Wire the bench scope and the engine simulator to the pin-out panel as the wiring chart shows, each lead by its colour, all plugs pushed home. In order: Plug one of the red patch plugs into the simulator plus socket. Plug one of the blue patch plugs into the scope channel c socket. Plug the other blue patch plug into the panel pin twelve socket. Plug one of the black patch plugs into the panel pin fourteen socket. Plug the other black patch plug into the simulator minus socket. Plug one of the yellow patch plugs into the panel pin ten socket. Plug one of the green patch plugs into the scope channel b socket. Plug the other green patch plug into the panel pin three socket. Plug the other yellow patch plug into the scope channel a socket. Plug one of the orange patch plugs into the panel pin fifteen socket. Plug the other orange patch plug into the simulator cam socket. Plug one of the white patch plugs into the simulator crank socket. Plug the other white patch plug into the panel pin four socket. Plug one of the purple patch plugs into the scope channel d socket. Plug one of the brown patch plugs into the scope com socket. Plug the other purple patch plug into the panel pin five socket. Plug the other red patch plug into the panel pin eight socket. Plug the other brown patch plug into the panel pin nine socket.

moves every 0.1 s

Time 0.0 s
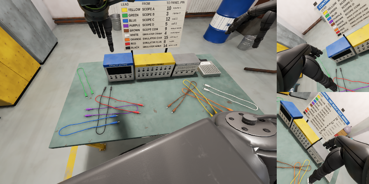C555 R588544337500600500462500593081t513490603i518589604m503590605r489590602l476588586e620523248 L475547334500600500538500407081t513510603i518411604m503410605r489410602l476412586e430492259 E479555

R499499498 L499499498
L500500498500500498500
L501502498499498493500
L504505496497495483500
L507507494495491471500e475511501
R499499499 L510507492492486457500e464517500
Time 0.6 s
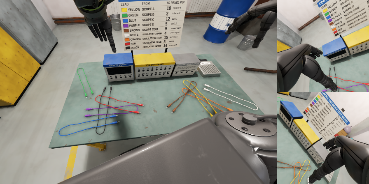C555 R588544336500600500462500593081t513490603i518589604m503590605r489590602l476588586e619523248 L477549333518598497542490410081t513510603i518411604m503410605r489410602l476412586e425494259 E479555

L512502492488480444500e454524497
L509492494484472432500e445534495
L499480499478464423500e438543489
L481468507472457414500e434552482
L455461515466450407500
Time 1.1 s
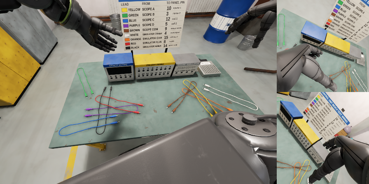C555 R588544337500600500462500593081t513490603i518589604m503590605r489590602l476588586e620523248 L482542333594534509532427440081t513510603i518411604m503410605r489410602l476412586e401509255 E479555

L422463522460445401500
L387477525455442397500
L355501520453439394500
L332533504453437392500
L323565479455436392500
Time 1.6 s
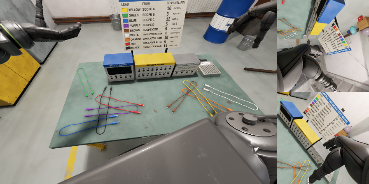C555 R589544337500600500462500593081t513490603i518589604m503590605r489590602l476588586e620523248 L430534344514454588427436478081t513510603i518411604m503410605r489410602l476412586e378538232 E479555

L331587453460436392500
L353595430467436394500
L382594412475435399500
L411588401482435407500
L437579396488435417500
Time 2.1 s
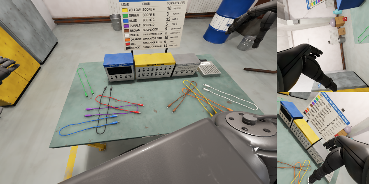C555 R589544337500600500462500593081t513490603i518589604m503590605r489590602l476588586e620523249 L366576313437559550463533413081t513510603i518411604m503410605r489410602l476412586e378553197 E479555

L459567398491437429500
L477554405493442441500
L490541417493449453500
L498529432494457464500
L502519449495467474500
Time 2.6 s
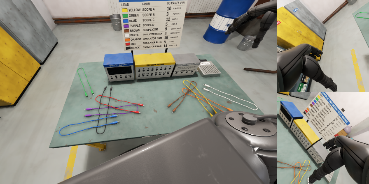C555 R589544337500600500462500593081t513490603i518589604m503590605r489590602l476588586e620523249 L357601272489599508564513425081t513510603i518411604m503410605r489410602l476412586e387552176 E479555

L503512466496478483500e509494487
hold
L500502493499496497500
L500500499
hold
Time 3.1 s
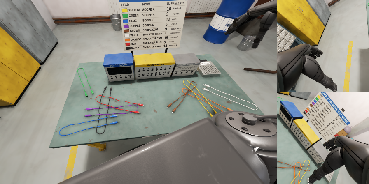C555 R589544337500600500462500593081t513490603i518589604m503590605r489590602l476588586e620523249 L358604263503600505579500439081t513510603i518411604m503410605r489410602l476412586e389551173 E479555

hold
hold
E496491
E490474
E484461
E485463
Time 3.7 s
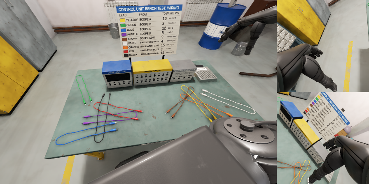C550 R585546338500600500459500591081t513490603i518589604m503590605r489590602l476588586e620525251 L357606258503600505581500441081t513510603i518411604m503410605r489410602l476412586e391553168 E477551

hold
hold
hold
hold
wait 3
B500498499
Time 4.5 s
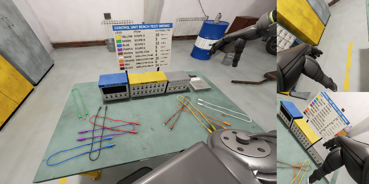C545 R582548340500600500456500590081t513490603i518589604m503590605r489590602l476588586e619526254 L356607252503600505583500444081t513510603i518411604m503410605r489410602l476412586e393554164 E475546

B500493497
B500486493
B499478489
B499471486
B499465483
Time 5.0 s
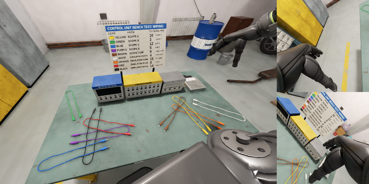C545 R582547341500600500456500590081t513490603i518589604m503590605r489590602l476588586e620526255 L357608252503600505583500444081t513510603i518411604m503410605r489410602l476412586e394554164 E475546

B499459479
B498453476
B498447474
B497443472
B497439470
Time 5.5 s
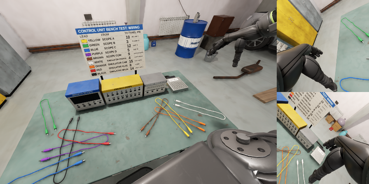C545 R582547340500600500456500590081t513490603i518589604m503590605r489590602l476588586e619526255 L357608252503600505583500444081t513510603i518411604m503410605r489410602l476412586e393554164 E475546

B497436468
L501499499 B497433467
B497431466
B497430466
B497430465
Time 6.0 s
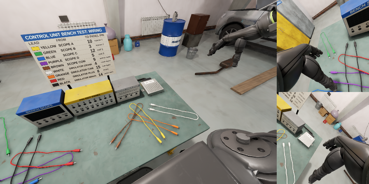C545 R582548340500600500456500590081t513490603i518589604m503590605r489590602l476588586e619526254 L356607252503600505583500444081t513510603i518411604m503410605r489410602l476412586e393554164 E475546

B496430465
B496431466
B497433468
B497436469
B497440470
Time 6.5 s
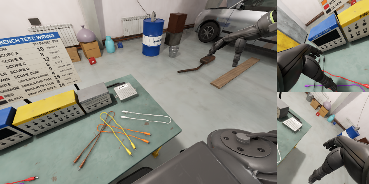C545 R582548340500600500456500590081t513490603i518589604m503590605r489590602l476588586e618526254 L356607252503600504583500444081t513510603i518411604m503410605r489410602l476412586e392554163 E475546

B498444472
B498449474
B498454477
B498459480
B499465483
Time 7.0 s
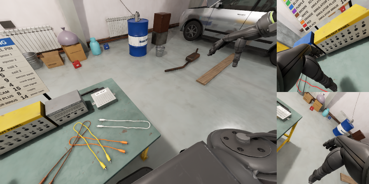C545 R582548340500600500456500590081t513490603i518589604m503590605r489590602l476588586e618526254 L356607252502600504583500444081t513510603i518411604m503410605r489410602l476412586e392554163 E475546

B499472486
B500480490
B500487494
B500494497
hold
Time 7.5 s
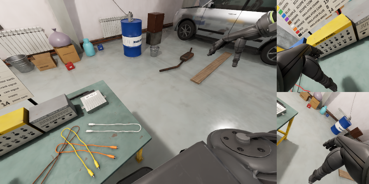C545 R581548340500600500456500590081t513490603i518589604m503590605r489590602l476588586e618526254 L356607252503600504583500444081t513510603i518411604m503410605r489410602l476412586e392554163 E475546

hold
hold
hold
hold
E505500
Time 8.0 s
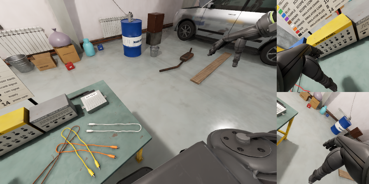C545 R582548340500600500456500590081t513490603i518589604m503590605r489590602l476588586e619526254 L356607252503600505583500444081t513510603i518411604m503410605r489410602l476412586e393554164 E475546

E524500
E554500
E588500
E617500
E636500
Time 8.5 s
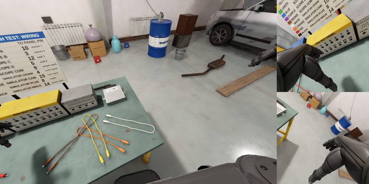C545 R612548311500600500486500599081t513490603i518589604m503590605r489590602l476588586e621526218 L370607296504600504562500421081t513510603i518411604m503410605r489410602l476412586e378554200 E493546

E642500
E634500
E613500
E581500
hold
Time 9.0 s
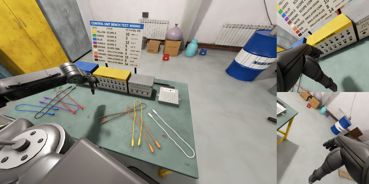C545 R638547226500600500550500587081t513490603i518589604m503590605r489590602l476588586e588526147 L439607364505600500500500400081t513510603i518411604m503410605r489410602l476412586e386554284 E531546

hold
hold
hold
hold
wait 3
Li499500500m500511500r500504501
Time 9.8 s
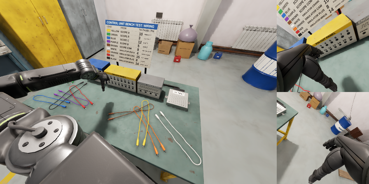C545 R637548217500600500556500583081t513490603i518589604m503590605r489590602l476588586e581526142 L448607368505600500493500400081t513510603i518411604m503411605r489410602l476412586e390554292 E535546

Li497500500m500533492r500524499l501513505
Li496500500m501548473r501551481l504539502
Li496500500m502539461r502550459l506553481
Lm502520466r503529459l504540462
Lm501505482l503516464
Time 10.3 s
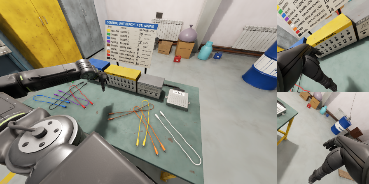C545 R637548217500600500556500583081t513490603i518589604m503590605r489590602l476588586e581526142 L448607368505600500493500400061t513511603i513412604m505463566r492467563l482468562e390554292 E535546

Ll501501483
Lr500500495l501500495
R501504499500501500500 L495502501500502500500t500496501i500505501l500500497
R502514500500505500500 L483509505500507500500t500492500i500510497
R505529502501509501500 L469519510500513500500t500489496i500512491
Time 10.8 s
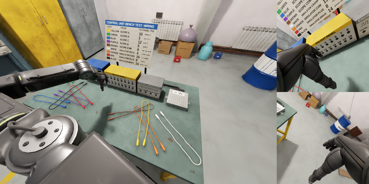C545 R638551217500600500559500581081t513490603i518589604m503590605r489590602l476588586e581526141 L445609369505600499488500401050t513505604i513422605m505463563r492467556l482468550e389554291 E535546

R508546506501513501500 L456531515499519499500t500487490i500509489
R511558511501515501500 L448539518500522499500t500488487i500509488
R513564515501516501500 L445545519500523499500t501488490i501510494e501506505
R514566517501516501500 L445549519501523500500t500489495i501510497
R514566517501515500500 L449553517501523500500t501490498i501505499
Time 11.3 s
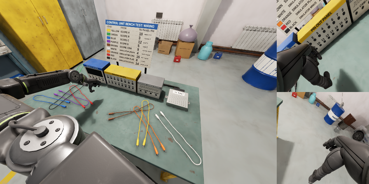C545 R643576222498600502576501565081t513490603i518589604m503590605r489590602l476588586e584524144 L422628376506600496455499411023t513485591i514437592m505463563r492467556l482468550e390555291 E535546

R513566517502515500500 L456552514501522500500t500496500i500505500
R513567517502516500500 L470547508501520500500i500505500
R512563516502515500500 L483536504502515500500
R511554513501513500500 L493520501502509500500t500499500i500502500
R508539509501510500500 Lt500496500
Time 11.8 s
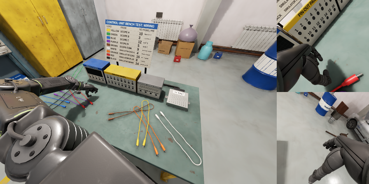C546 R648603229497600504588501547081t513490603i518589604m503590605r489590602l476588586e599530152 L412645379506600495435500424017t514482591i514442592m505463563r492467556l482468550e395562302 E535546

R505522504 Lt500500499i500501499
Lt501497499i501504499m500500499r500499499
Lt500499500i500501500m500500499
Lt500497499i500502499
Lt500499500i499498500m500500501
Lr500500501
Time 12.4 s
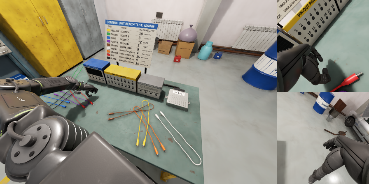C545 R649607230498600504590500544081t513490603i518589604m503590605r489590602l476588586e602534154 L412645379506600496435500424012t514478590i515445591m505463562r492466555l482468550e396562303 E535546

hold
Li500499501
R500500498 L500498498
hold
hold
hold
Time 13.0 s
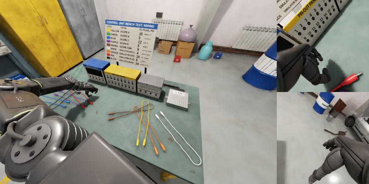C545 R649607230498600504590500544081t513490603i518589604m503590605r489590602l476588586e602534154 L412645379506600496435500424013t514478590i514442592m505463563r492466556l482468550e395562302 E535546

hold
L498502487
L495504475
L494506469500501500500
L495508472
L496510476
